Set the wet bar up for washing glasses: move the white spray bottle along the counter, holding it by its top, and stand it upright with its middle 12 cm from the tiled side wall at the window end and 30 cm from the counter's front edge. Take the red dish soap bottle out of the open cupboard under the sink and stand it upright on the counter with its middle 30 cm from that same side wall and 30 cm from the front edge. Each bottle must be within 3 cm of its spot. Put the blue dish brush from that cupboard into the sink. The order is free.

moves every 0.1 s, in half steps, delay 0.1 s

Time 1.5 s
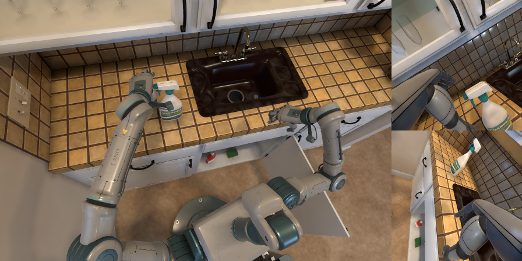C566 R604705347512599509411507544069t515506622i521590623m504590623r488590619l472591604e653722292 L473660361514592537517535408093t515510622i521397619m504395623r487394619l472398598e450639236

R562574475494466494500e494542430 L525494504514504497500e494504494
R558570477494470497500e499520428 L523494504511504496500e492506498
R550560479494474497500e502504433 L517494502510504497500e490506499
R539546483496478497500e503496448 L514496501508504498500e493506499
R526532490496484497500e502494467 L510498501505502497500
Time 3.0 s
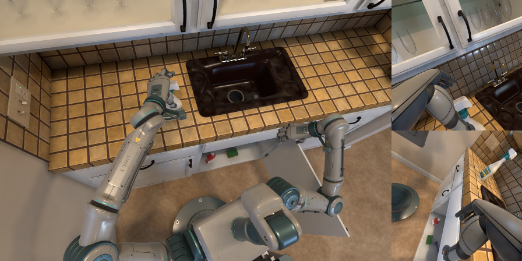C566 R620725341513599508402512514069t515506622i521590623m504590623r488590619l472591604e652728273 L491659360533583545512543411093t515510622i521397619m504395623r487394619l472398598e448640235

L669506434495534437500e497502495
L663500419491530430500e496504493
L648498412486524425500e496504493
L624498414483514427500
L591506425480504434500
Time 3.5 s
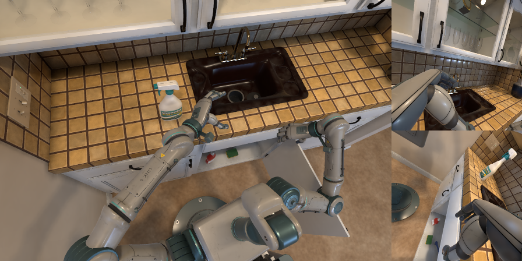C566 R620725341513599508402512514069t515506622i521590623m504590623r488590619l472591604e652728273 L535659339584548525512529405093t515510622i521397619m504395623r487394619l472398598e448640233

L561516437476498445500e490508499
L538524449476494456500e489510501
L518526467480490468500e493506499
L509520479487492480500e497502499
L504512491493496492500e498500501
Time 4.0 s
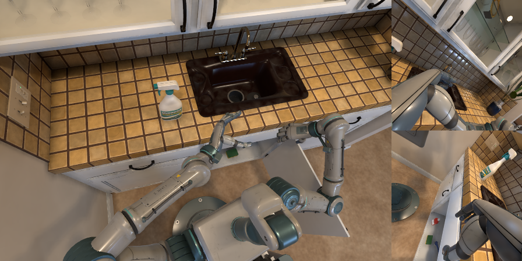C566 R620725341513599508402512514069t515506622i521590623m504590623r488590619l472591604e652728273 L548663325596514525525502403093t515510622i521397619m504395623r487394619l472398598e447640231

Le498500501
L500500500
hold
hold
L500502500
R500506500 L500506500
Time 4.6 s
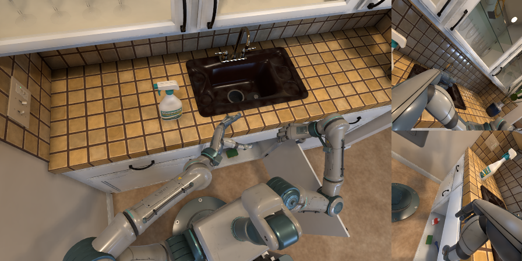C566 R620725341513599508402512514069t515506622i521590623m504590623r488590619l472591604e652728273 L548663324596513526526500403093t515510622i521397619m504395623r487394619l472398598e447640231

R500512500e500512500 L500512500e500512500
R500518500e501520502 L500518500e502522499
R500524500e501524502 L501524502e502528499
R500530500e500530500 L501528502e502530499
R500536500e500536500 L500536500e500536500
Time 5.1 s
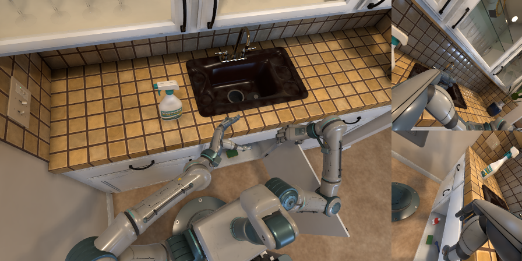C566 R620730340513599508402512514069t515506622i521590623m504590623r488590619l472591604e652732273 L548667324596513526526500403093t515510622i521397619m504395623r487394619l472398598e447644231

R500542500e499542498 L500544500e498540501
R500548500e496544497 L500548500e497542504
R500552500e496548497 L500552500e497544506
R500544500e500542500 L500544500e498542501
R500540500e501540502 L500540500e500542500
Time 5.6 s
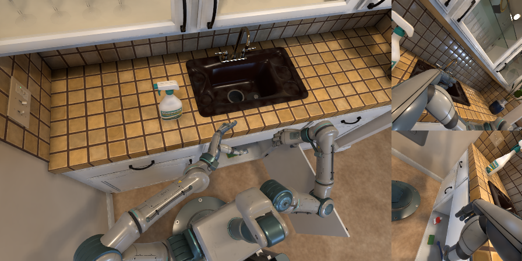C566 R620742340513599508402512514069t515506622i521590623m504590623r488590619l472591604e651744272 L548680324596513526526500403093t515510622i521397619m504395623r487394619l472398598e447656232

R500542500e500542500 L500542500e500542500
R500542500e500542500 L500542500e500542500
R500540500e500542500 L500542500e500542500
R500540500e500540500 L500540500e500540500
R500540500e500540500 L500540500e500540500
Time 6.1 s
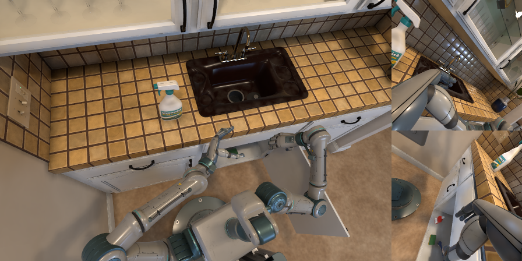C566 R620753340513599508402512514069t515506622i521590623m504590623r488590619l472591604e651755272 L548691324596513526526500403093t515510622i521397619m504395623r487394619l472398598e447667232

R500542500e500542500 L500542500e500540500
R500540500e501540502 L500540500e500540500
R500538500e501540502 L500540500e502540499
R500538500e501538502 L500538500e501540497
R500542500e500540500 L500542500e500542500
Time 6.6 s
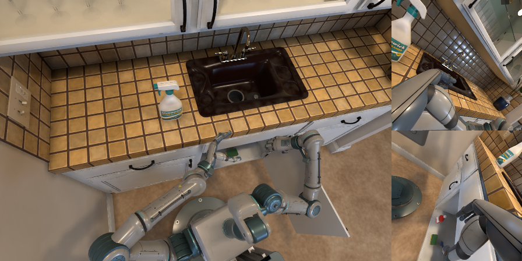C566 R620764340513599508402512514069t515506622i521590623m504590623r488590619l472591604e651766272 L548702324596513526526500403093t515510622i521397619m504395623r487394619l472398598e447678232

R500542500e500542500 L500542500e500542500
R500540500e501540502 L500540500e500540500
R500542500e500542500 L500542500e500542500
R500542500e500542500 L500542500e500542500
R500540500e500540500 L500540500e500540500
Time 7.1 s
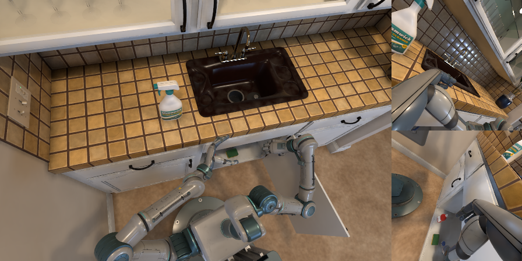C566 R620776340513599508402512514069t515506622i521590623m504590623r488590619l472591604e651778272 L548714324596513526526501403093t515510622i521397619m504395623r487394619l472398598e447690232

R500538500e500538500 L500538500e500540500
R500538500e501538502 L500538500e502540499
R500542500e500542500 L500542500e500542500
R500542500e500542500 L500542500e500542500
R500542500e500542500 L500542500e500542500
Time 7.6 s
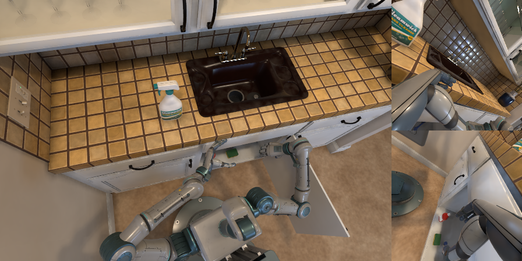C566 R620787340513599508402512514069t515506622i521590623m504590623r488590619l472591604e651789272 L548725324596513526526501403093t515510622i521397619m504395623r487394619l472398598e447701232

R500544500e500542500 L500544500e500542500
R500544500e500542500 L500544500e500542500
R500544500e500544500 L500544500e500542500
R500540500e500542500 L500542500e500542500
R500540500e501540502 L500540500e500542500
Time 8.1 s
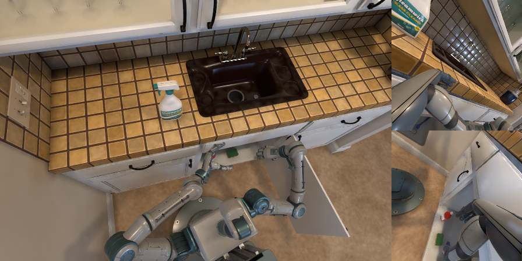C566 R620799341513599508402512514069t515506622i521590623m504590623r488590619l472591604e651801272 L548737324596513526526500403093t515510622i521397619m504395623r487394619l472398598e447712232

R500542500e500542500 L500542500e500542500
R500544500e500542500 L500542500e500542500
R500540500e500540500 L500542500e500540500
R500538500e501538502 L500538500e500540500
R500538500e501540502 L500538500e501540497
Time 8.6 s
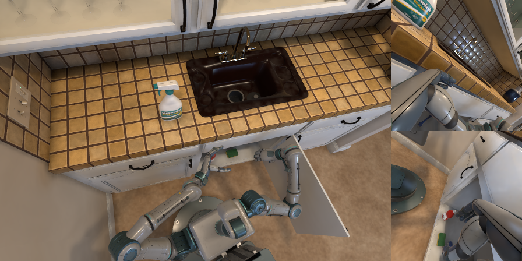C566 R620811340513599508402512514069t515506622i521590623m504590623r488590619l472591604e651814272 L548749324596513526526501403093t515510622i521397619m504395623r487394619l472398598e447726232

R500542500e500542500 L500542500e500542500
R500542500e500542500 L500542500e500542500
R498538501e501538502 L500538500e501540497
R500532500e504534503 L500532500e503538494
R500524500e504528503 L500524500e503532494
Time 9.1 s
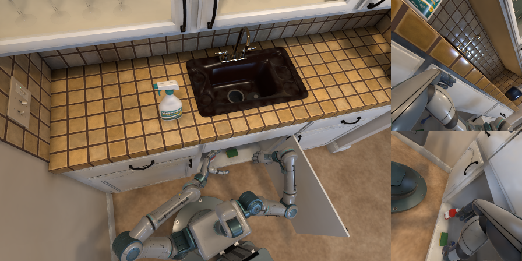C566 R620821341513599508402512514069t515506622i521590623m504590623r488590619l472591604e651823272 L548759324596513526526501403093t515510622i521397619m504395623r487394619l472398598e447735232

R500518500e501520502 L500518500e503522496
R500512500e500512500 L500510500e500512500
L500506500e500504500
R500504500
hold
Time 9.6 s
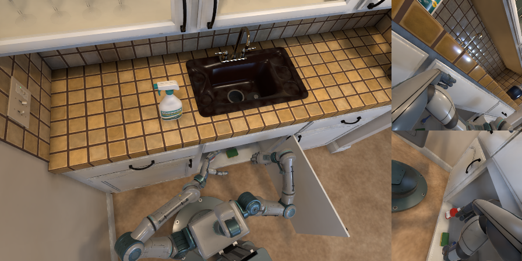C566 R620825341513599508402512514069t515506622i521590623m504590623r488590619l472591604e652828273 L548763325596513526526501403093t515510622i521397619m504395623r487394619l472398598e447740231

hold
hold
R500502500 L500504500
R500508500e500508500 L500510500e498508501
R500518500e500518500 L500516500e500518500
R500526500e500526500 L500524500e499528498
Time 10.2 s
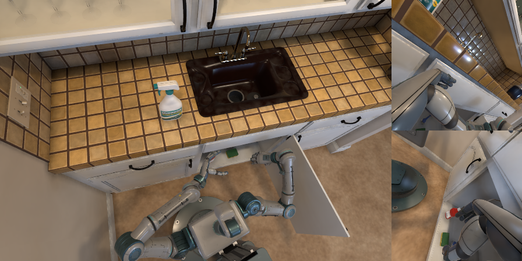C566 R620826341513599508402512514069t515506622i521590623m504590623r488590619l472591604e652828273 L548764324596513526526501403093t515510622i521397619m504395623r487394619l472398598e447741231

R500534500e500534500 L500532500e499534498
R500542500e500540500 L500542500e498540501
R500550500e496548497 L500550500e498544505
R500550500e496546497 L500550500e497542506
R500544500e499542498 L500544500e499540503
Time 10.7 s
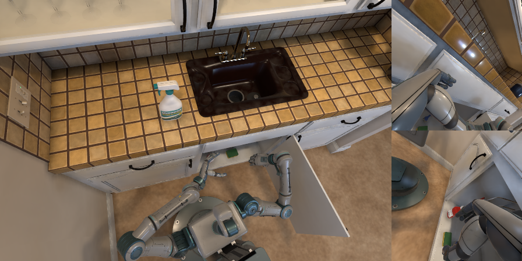C566 R620838341513599508402512514069t515506622i521590623m504590623r488590619l472591604e651841272 L548776324596513526526501403093t515510622i521397619m504395623r487394619l472398598e447753232

R500538500e500540500 L500542500e500540500
R500538500e500540500 L500542500e500540500
R500540500e500540500 L500540500e498540501
R500542500e500540500 L502540499e500540500
R500542500e500540500 L500540500e500540500
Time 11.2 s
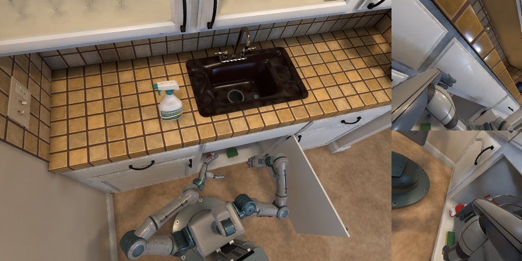C566 R620848341513599508402512514069t515506622i521590623m504590623r488590619l472591604e651850272 L548786324596513526526500403093t515510622i521397619m504395623r487394619l472398598e447762233

R500540500e500540500 L500540500e500540500
R500538500e501540502 L500540500e500540500
R500536500e501538502 L500536500e501538497
R500540500e500540500 L500540500e500540500
R500540500e500540500 L500540500e500540500
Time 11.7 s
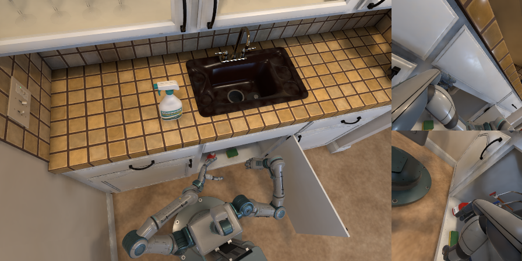C566 R620859341513599508402512514069t515506622i521590623m504590623r488590619l472591604e651861272 L548797324596513526526501403093t515510622i521397619m504395623r487394619l472398598e447773232

R500542500e500540500 L500542500e500540500
R500538500e500538500 L500538500e500540500
R500540500e500540500 L500542500e500540500
R500540500e500540500 L500540500e500540500
R500542500e500542500 L500542500e500542500
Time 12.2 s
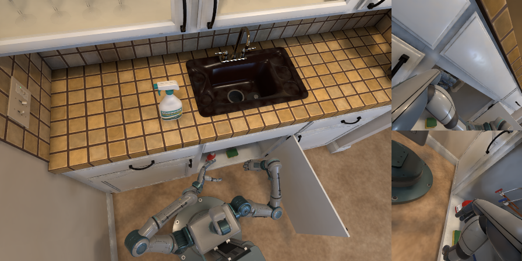C566 R620870341513599508402512514069t515506622i521590623m504590623r488590619l472591604e651872272 L548808324596513526526501403093t515510622i521397619m504395623r487394619l472398598e447784232

R500538500e501540502 L500538500e501540497
R500538500e501540502 L500538500e501540497
R500542500e500542500 L500542500e500542500
R500544500e499542498 L500544500e498542501
R500542500e500540500 L500542500e500542500
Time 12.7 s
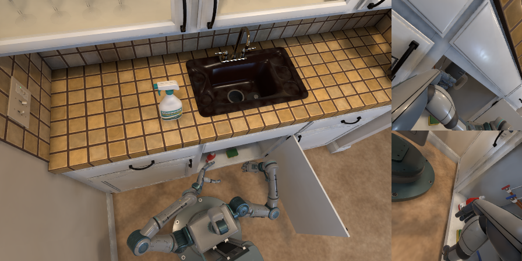C566 R620881341513599508402512514069t515506622i521590623m504590623r488590619l472591604e651883272 L548819324596513526526501403093t515510622i521397619m504395623r487394619l472398598e447795232

R500536500e501538502 L500536500e501540497
R500530500e505534504 L500530500e503536494
R500522500e504524503 L500522500e503528494
R500514500e503514501 L500512500e503516496
Le500504500
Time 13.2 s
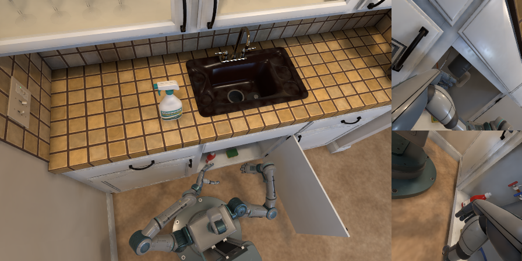C566 R620890341513599508402512514069t515506622i521590623m504590623r488590619l472591604e652893273 L548828324596513526526500403093t515510622i521397619m504395623r487394619l472398598e447805231

hold
hold
hold
R500500500
hold
Le486514512
